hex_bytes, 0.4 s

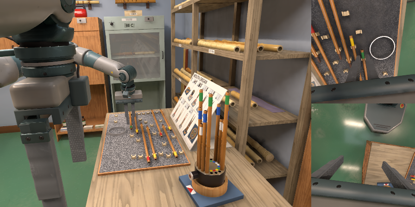R -140 211 279, 0 100 0, -14 0 99, 128. L -144 428 1020, -2 98 17, -99 0 -14, 17. Base. Camera 489, -1 31 95, 100 3 0

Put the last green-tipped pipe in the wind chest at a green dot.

8008008008008008000008487FD929800800800DE7800800800
